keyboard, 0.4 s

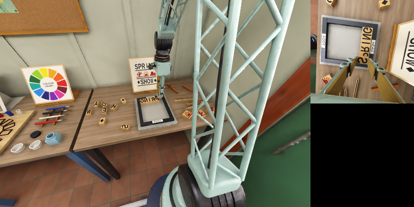R 34 474 635, -2 100 -1, -20 1 98, 49. Base. Head -29 43. Camera 584, 0 68 73, 100 0 0

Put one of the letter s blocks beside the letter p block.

> d12 f16 w9 q1 x8
